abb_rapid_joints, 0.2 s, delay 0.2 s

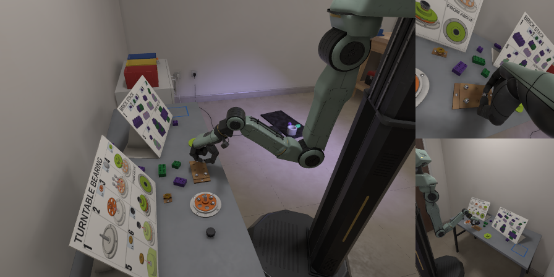R joints -15 -4 128 -11 -88 15, 507 91 54, 0 -1 -100, 100 -5 0, 2, tips 22 39 129, 24 68 131, 8 52 81, -13 49 72. Torso joints 582. Base. Camera 268 847 716, 23 -79 -56, -96 -28 0
MoveAbsJ [-14.8,-4.3,127.5,-11.2,-87.7,14.6], vmax, fine, tool0;
g_MoveTo 2.2;
Set_thumb [22.1,38.9,128.5];
Set_index [24.4,68.2,130.7];
Set_middle [8.1,52.2,80.8];
Set_ring [-13.3,49.0,72.2];
Set_torso [582.2];
Set_base [0.0,0.0,0.0];

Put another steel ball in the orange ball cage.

MoveAbsJ [-31.5,0.8,125.7,-25.9,-97.2,21.9], vmax, fine, tool0;
g_MoveTo 0.2;
Set_thumb [22.4,42.8,127.2];
Set_index [24.9,64.4,128.7];
Set_middle [8.1,53.2,77.8];
Set_ring [-13.3,50.6,69.1];
